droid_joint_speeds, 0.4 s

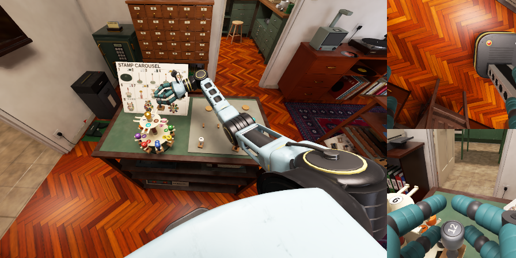R joints 50 13 -10 50 90 -83 11, 639 -96 226, 18 95 -26, 98 -19 -1, 4, tips 19 -12 128, 19 8 127, -19 19 131, -19 -17 131. L joints 38 130 -21 113 -53 97 -85, 293 451 398, 0 0 -100, 0 -100 0, 112, tips 19 66 131, 19 -66 131, -19 -66 131, -19 66 131. Torso joints 749. Base. Head -26 52. Camera 122 -31 622, 55 -27 -79, -44 -90 0

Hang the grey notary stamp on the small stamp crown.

[-0.12, -0.01, -0.01, 0.23, -0.02, 0.04, 0.12, 0.97, 0.000, 0.000, 0.000, 0.000, 0.000, 0.000, 0.000, 0.000, 0.000, 0.000, 0.000, 0.000, -0.02, -0.01, 0.01, -0.01, -0.01, 0.00, 0.00, 0.00, 0.000, 0.000, 0.000, 0.000, 0.000, 0.000, 0.000, 0.000, 0.000, 0.000, 0.000, 0.000, 0.000, 0.000, 0.000, 0.000, 0.00, 0.00]
